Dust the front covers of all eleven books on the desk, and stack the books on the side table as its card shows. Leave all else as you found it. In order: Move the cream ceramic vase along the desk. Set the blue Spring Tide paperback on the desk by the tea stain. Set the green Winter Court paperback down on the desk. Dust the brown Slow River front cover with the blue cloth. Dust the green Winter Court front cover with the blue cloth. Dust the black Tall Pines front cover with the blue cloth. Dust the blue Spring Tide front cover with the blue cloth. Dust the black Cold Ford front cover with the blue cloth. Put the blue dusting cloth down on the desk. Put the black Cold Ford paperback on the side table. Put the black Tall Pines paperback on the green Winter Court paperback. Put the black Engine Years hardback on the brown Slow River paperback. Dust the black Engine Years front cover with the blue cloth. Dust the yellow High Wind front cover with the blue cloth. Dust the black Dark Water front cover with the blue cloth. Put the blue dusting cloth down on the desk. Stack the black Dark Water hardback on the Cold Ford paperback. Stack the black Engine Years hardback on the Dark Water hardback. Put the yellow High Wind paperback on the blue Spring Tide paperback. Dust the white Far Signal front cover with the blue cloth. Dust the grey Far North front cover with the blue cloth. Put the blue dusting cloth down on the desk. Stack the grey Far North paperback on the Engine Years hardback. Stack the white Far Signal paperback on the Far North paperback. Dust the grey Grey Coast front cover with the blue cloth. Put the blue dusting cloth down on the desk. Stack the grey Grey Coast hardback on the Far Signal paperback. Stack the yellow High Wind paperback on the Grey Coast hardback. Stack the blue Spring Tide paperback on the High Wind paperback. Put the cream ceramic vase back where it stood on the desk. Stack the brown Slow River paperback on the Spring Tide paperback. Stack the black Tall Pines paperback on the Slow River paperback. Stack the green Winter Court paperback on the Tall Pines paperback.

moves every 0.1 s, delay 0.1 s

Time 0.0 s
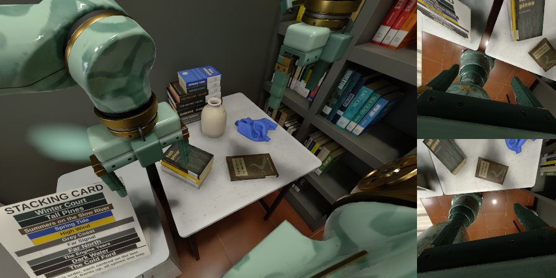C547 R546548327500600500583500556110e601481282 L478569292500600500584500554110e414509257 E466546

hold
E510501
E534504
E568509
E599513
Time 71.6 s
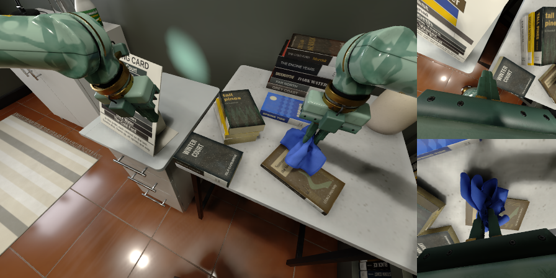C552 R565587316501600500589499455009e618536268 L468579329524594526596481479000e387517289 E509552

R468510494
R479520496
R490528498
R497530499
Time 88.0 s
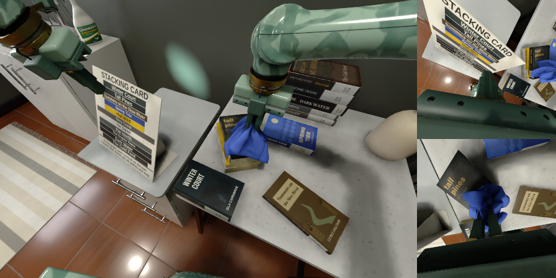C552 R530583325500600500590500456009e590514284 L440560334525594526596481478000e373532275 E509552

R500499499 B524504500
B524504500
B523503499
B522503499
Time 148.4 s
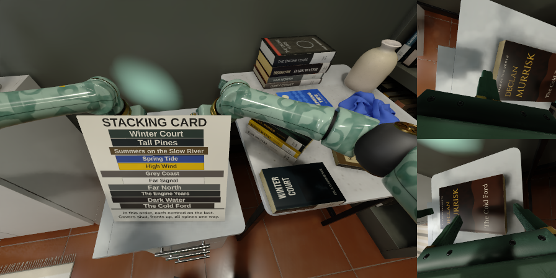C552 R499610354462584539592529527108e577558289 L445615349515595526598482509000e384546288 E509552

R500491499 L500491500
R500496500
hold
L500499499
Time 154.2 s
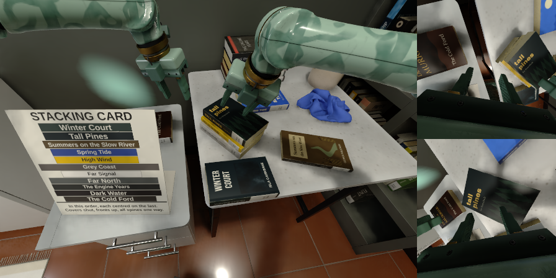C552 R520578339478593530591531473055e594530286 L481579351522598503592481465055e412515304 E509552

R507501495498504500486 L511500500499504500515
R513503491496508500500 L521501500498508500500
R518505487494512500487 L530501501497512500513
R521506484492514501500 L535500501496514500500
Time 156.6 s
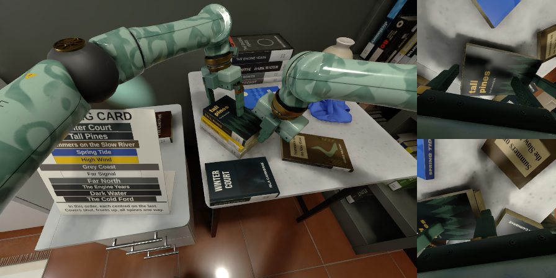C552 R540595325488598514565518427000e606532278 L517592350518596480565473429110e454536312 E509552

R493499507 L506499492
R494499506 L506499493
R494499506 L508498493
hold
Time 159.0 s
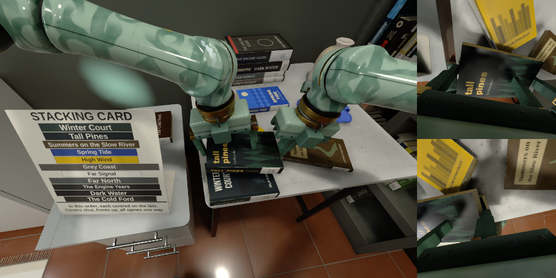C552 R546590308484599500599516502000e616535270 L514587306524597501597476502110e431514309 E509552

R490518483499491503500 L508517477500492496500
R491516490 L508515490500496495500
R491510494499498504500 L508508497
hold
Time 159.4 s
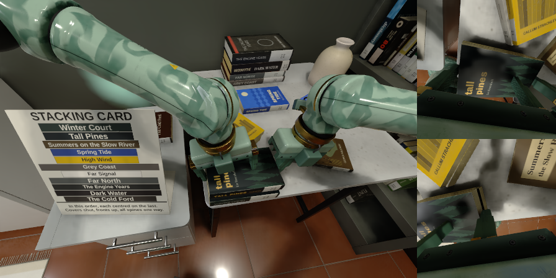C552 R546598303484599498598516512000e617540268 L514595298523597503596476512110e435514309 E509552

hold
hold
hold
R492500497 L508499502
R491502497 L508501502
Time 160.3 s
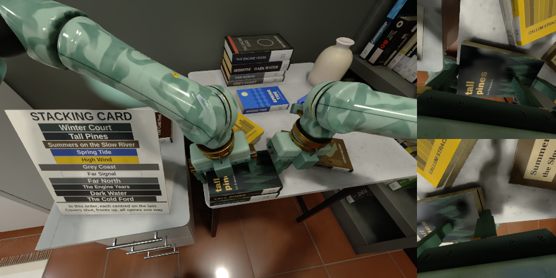C552 R546600303484599498598516512000e617542268 L514597297523597503596476512110e435516310 E509552

R500499499500500500500 L500499499500500500500
hold
hold
hold
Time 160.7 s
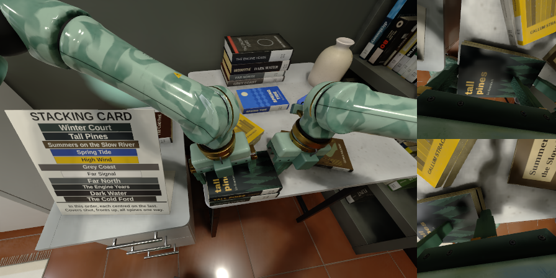C552 R546600303485599498598515512000e617542268 L514597297522598503597478512110e436515310 E509552

hold
hold
R502500500 L497499500
R506500500 L494500499
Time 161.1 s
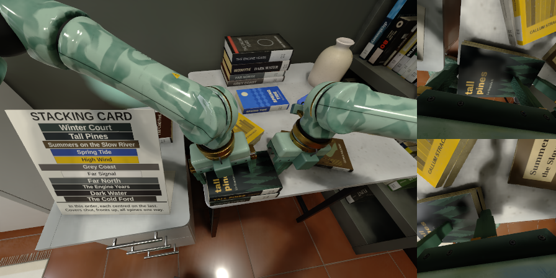C552 R546600303484599498598516512000e617542268 L514597297523597503597477512110e435516310 E509552

R510499501 L490500498
R511499501 L489499498
R507499501 L492499498
hold
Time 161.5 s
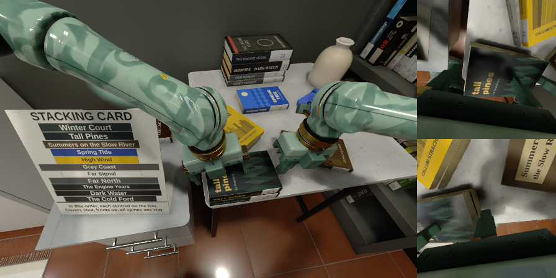C552 R550601303484599498598516512000e619542266 L510597297524597503596476512110e432516310 E509552

hold
hold
R500491499 L500491500
R501481500 L499481501
R501471504 L498471504
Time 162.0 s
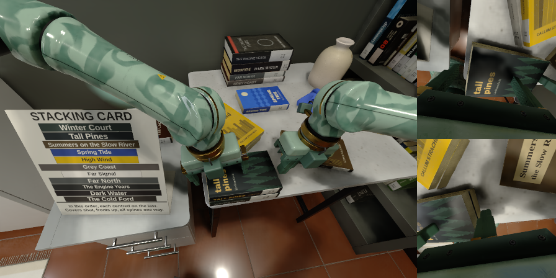C552 R550599303484599498598516512000e620541265 L510596297523597503596476512110e431515309 E509552

R499466510501501500510 L496467510501501500493
R496469524502501501509 L493472525502501500500
R494474537503501501505 L491480540503501500490
R493477546504501502500 L489485551504502500500
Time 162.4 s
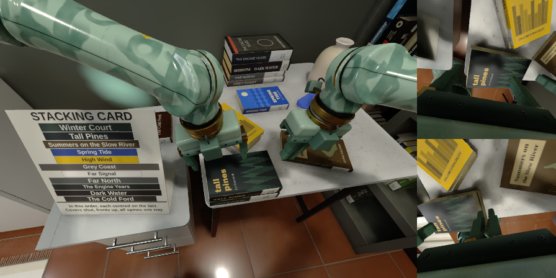C552 R550587308483599500598517512008e618534268 L508584302524597504596476511103e426509307 E509552

R492477549504502502506 L488486554504503501493
R492477550505502502500 L488485555504503501500
R491477551505502502507 L488484555505502500493
R492477551506502502500 L487485555505502500500
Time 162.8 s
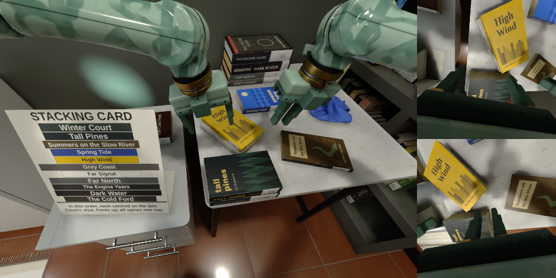C552 R547577328480598505598519511022e609530276 L504578324523597508597476506089e421511306 E509552

R492476551506502502509 L487485555505502500491
R490477550506502503500 L486485555506502500500
R487479549506503503514 L482487554507502501486
R482483545508503504500 L476489552508503501500
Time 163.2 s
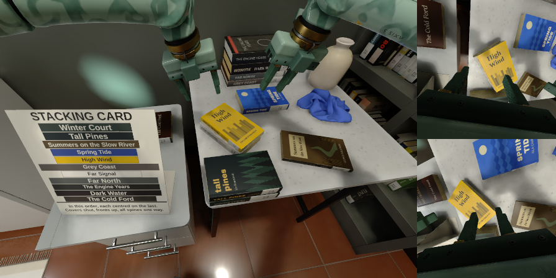C552 R544568349477597511597522510038e596527284 L498572348524596513597476501073e420514307 E509552

R477487540510504504518 L470492549509504501483
R472492535511504505500 L463494545510505500500
R468495531512505505517 L459497541511506501482
R466497528512505506500 L456498540511506501500
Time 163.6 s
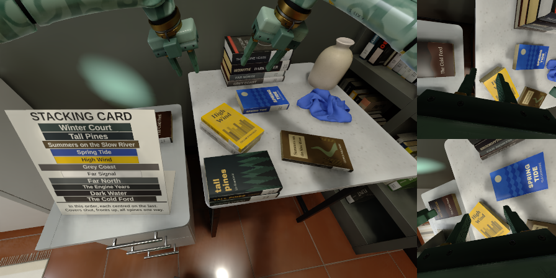C552 R535562366472593523596527508070e581526290 L487568369524594523597477493042e419518308 E509552

R466497526512504506517 L456499538511505501485
R467497526512504506500 L456499538511505501500e487510496
R468497524511504506506 L459498536511505501493e491508497
R475498519509504505500 L469498527509504500500
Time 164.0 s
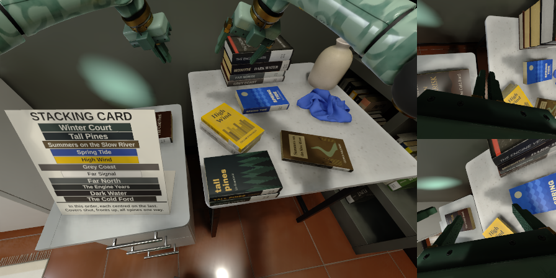C552 R521561378467586539594534506104e570528293 L469568386526590534596479481007e413523307 E509552

R484499513507503503500 L479499518506502500500
R492499506504501502500 L490499509504501501500
R497500501
hold
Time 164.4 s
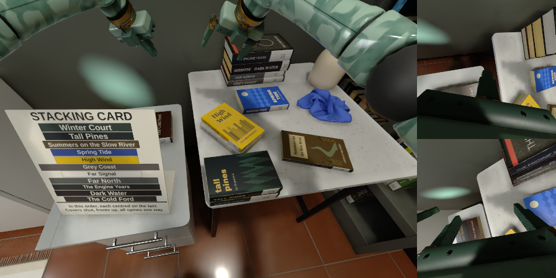C552 R513561384464580547592538506110e564529293 L459568395528587541595482475000e411526307 E509552

hold
hold
B501499500
B502497501
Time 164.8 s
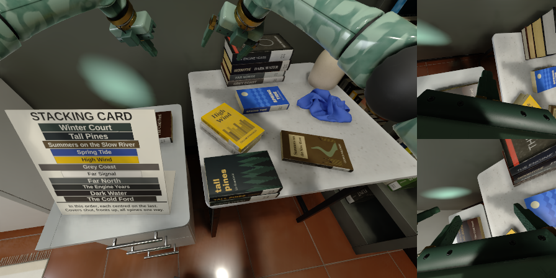C552 R513561384464580548592538506110e564530293 L459568395527587541595482475000e411526307 E509552

B503494502
B504491503
B505488504
B506486505
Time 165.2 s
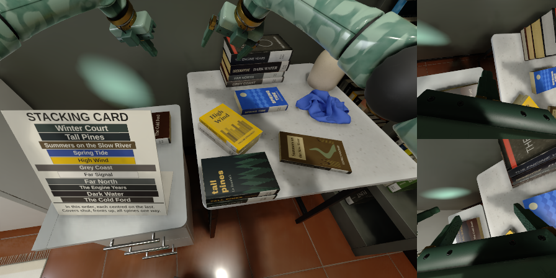C552 R513561384464580548592538506110e564530293 L459568395527587542595482475000e411526307 E509552

B507484506
B508482507
B510479508
B511477509
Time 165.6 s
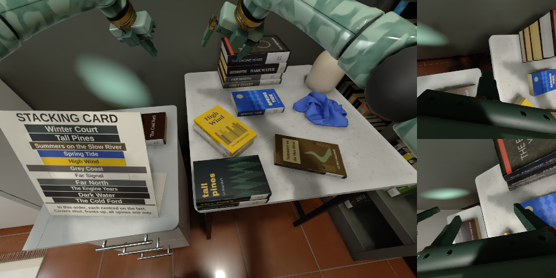C552 R513561384464580548592538506110e563530293 L459568395527587542595482475000e411526307 E509552

B511475509
B512473510
B513472511
B514470511
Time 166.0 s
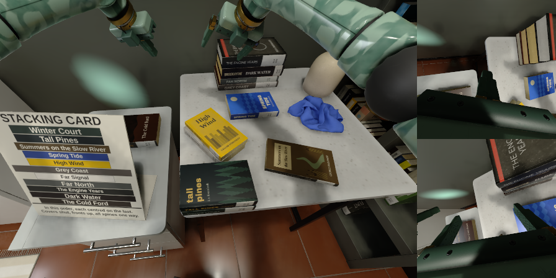C552 R513561384464580548592538506110e563530293 L459568395527587542595482475000e410526307 E509552

B515468511
B516467512
B516466513
B517464513
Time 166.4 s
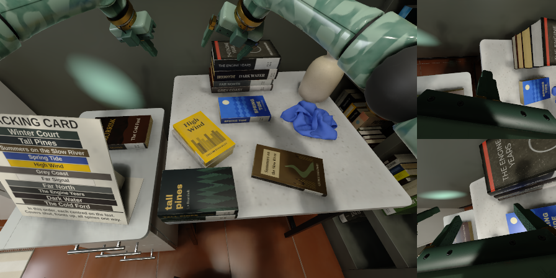C552 R513561384464580548592538506110e563530293 L459568394527587542595482475000e410526307 E509552

B517463513
B517463513
B517463514
B518462514
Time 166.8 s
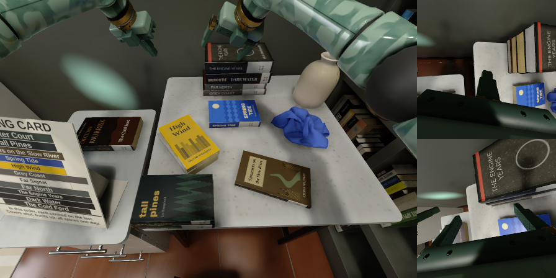C552 R513561384464580548592538506110e562530292 L459568394527587542595482475000e410526307 E509552

B518462514
B518462514
B518462514
B518462514
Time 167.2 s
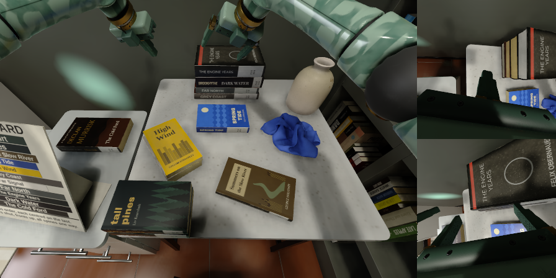C552 R513561384464580548592538506110e563530292 L459568394527587541595482475000e410526306 E509552

B517463514
B517464513
B516465513
B516466512
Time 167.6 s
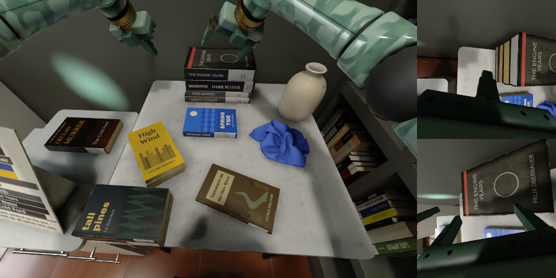C552 R513561384464580548592538506110e563530293 L459568395527587542595482475000e410526307 E509552

B515467512
B515468512
B514470511
B513472510
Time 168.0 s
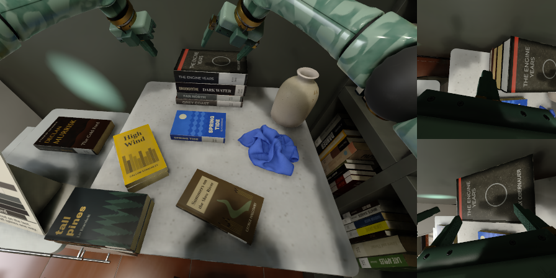C552 R513561384464580548592538506110e563530293 L459568395527587542595482475000e410526307 E509552

B512473510
B512475509
B511477508
B509479507
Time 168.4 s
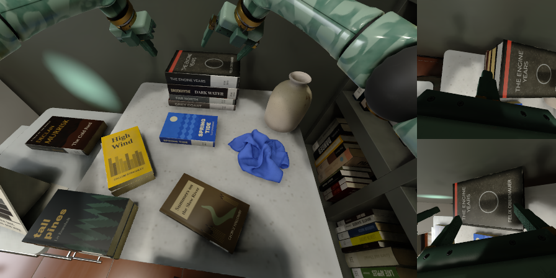C552 R513561384464580548592538506110e563530293 L459568395527587542595482475000e410526307 E509552

B508482507
B507484506
B507487505
B505489504
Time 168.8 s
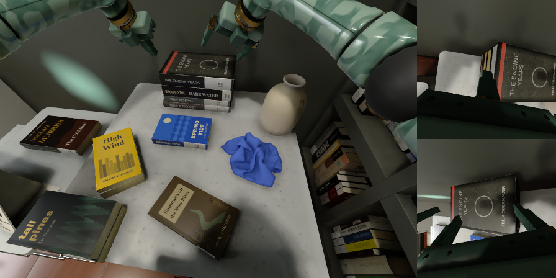C552 R513561384464580548592538506110e564530293 L459568394527587541595482475000e411526307 E509552

B504491503
B503494502
B502497501
hold
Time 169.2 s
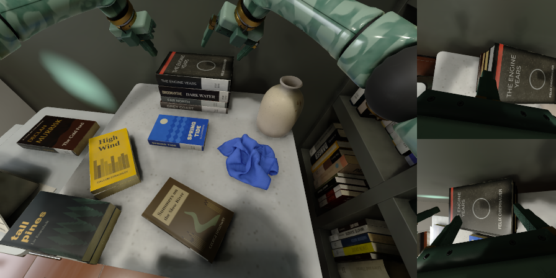C552 R513561384464580548592538506110e564530293 L459568395527587542595482475000e411526307 E509552

hold
hold
hold
hold
R500506499 L501505501
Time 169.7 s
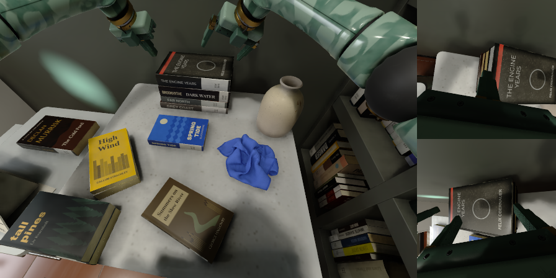C552 R513561384464580548592538506110e564530293 L459568394527587541595482475000e411526307 E509552

R501513499500501500500 L501511502500501500500
R502519499 L502517503
R501522499 L501520502
R500523499 L500522501
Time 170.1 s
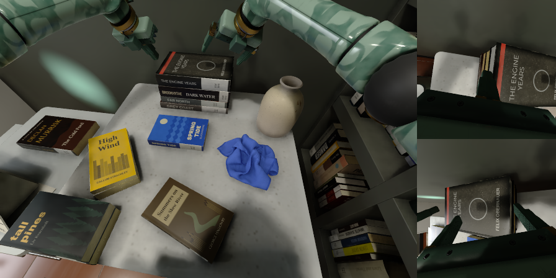C552 R514566384464580548592538505110e566532293 L459572395528587541595482474000e412528307 E509552

R500522499 L500521500
R498517499 L502517499
R495512500 L504512498
R492505500 L507505498
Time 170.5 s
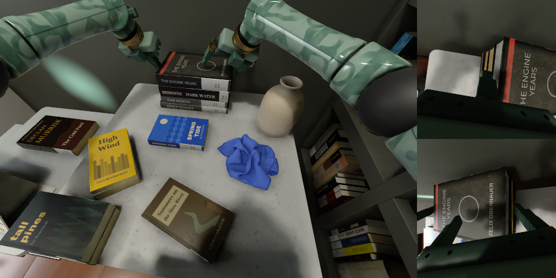C552 R514576384464580548592538505110e567538293 L460581396528587541595482474000e412533308 E509552

R490501501 L509501497
R490499501 L511500497
R489499501 L511499497
R486498500 L515499497
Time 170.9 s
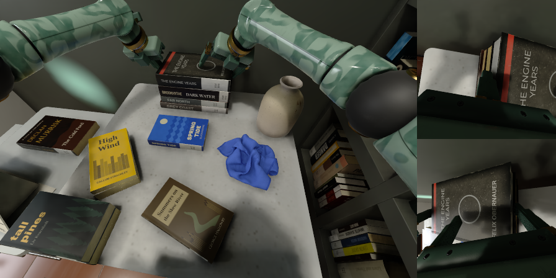C552 R511577385466581548593537504110e563538294 L462583395527587542595483475000e413533308 E509552

R483498500 L517499497
R482497499 L518499497
hold
hold
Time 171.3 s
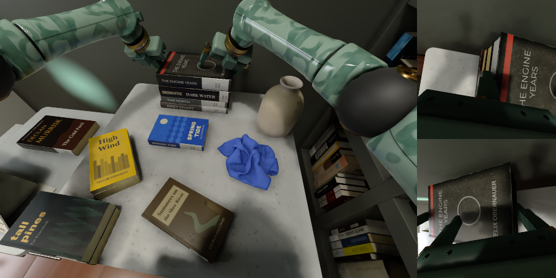C552 R511578386470582548594534501110e559537294 L463583395525587542596484476000e414533308 E509552

R483493496 L516496496
R484489494 L515492495
R484484489 L513487490
R484481484 L511483484
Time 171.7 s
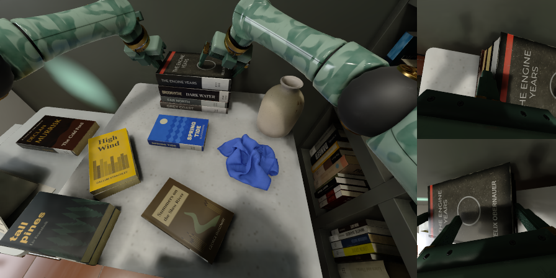C552 R511577385470582548594533501110e560537293 L463582395525587542596485476000e413532308 E509552

R484483483 L511484484e490490494
R485487487 L511488487
R486491492 L512491492
hold
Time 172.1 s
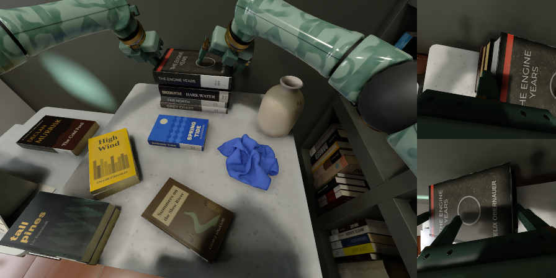C552 R511572381469582548594534502110e566535293 L462578391525587542596484476000e409529306 E509552

hold
hold
R486495496e500496500
Re500490500
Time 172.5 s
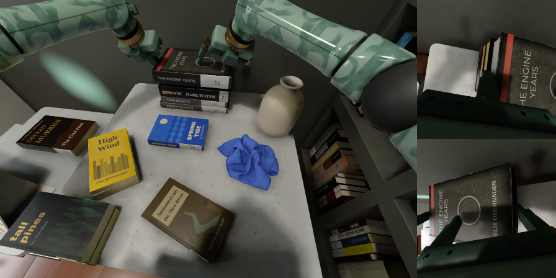C552 R510572380469582548594534502110e567535293 L462577390525587542596484476000e408529305 E509552

Re500488499
R487494496e499489499
R487495496e499494499
hold
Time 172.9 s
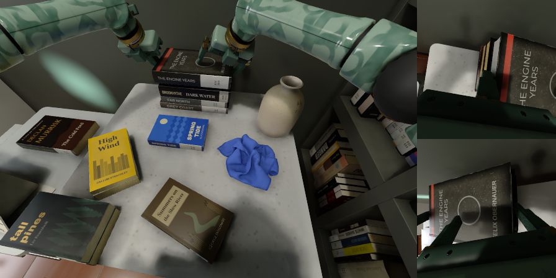C552 R510572380469582548594535502110e567530293 L462577390525587542596484476000e408529306 E509552

hold
hold
hold
B498500500
B489500500
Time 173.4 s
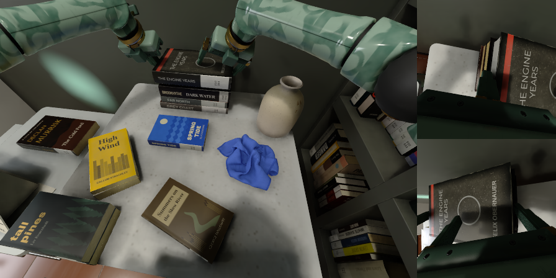C552 R510572380469582548594535502110e567529293 L462578390525587542596484476000e409529306 E509552

B475500500
B460500500
B449500500
B443499500
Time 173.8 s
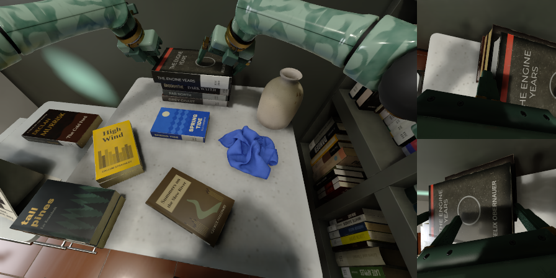C553 R510573378469582548594535502110e568528291 L461578388525588541596484476000e407528303 E509552

B440499501
B441499502
B447498502
B459498501
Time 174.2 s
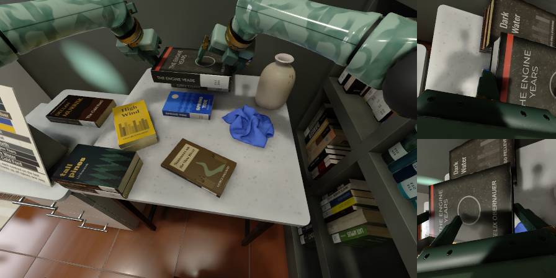C552 R510570380469581550594534503110e570529297 L462575390525587543596484476000e408529310 E509552

B473500499
hold
hold
hold
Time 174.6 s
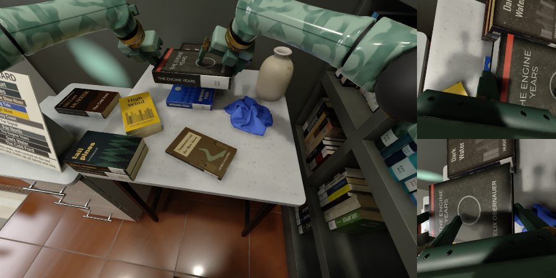C552 R510572380469582549594535502110e568529294 L462577391525587542596484476000e409529306 E509552

hold
hold
hold
hold
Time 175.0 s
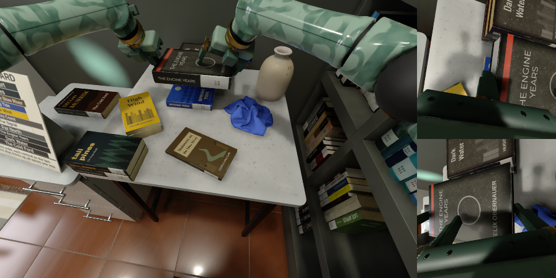C552 R510572380469582548594535502110e567529293 L462577390525587542596484476000e409529306 E509552

hold
hold
hold
R491494489501500505500 L518495493500505497500
R495494479501503505500 L523495488500508497500
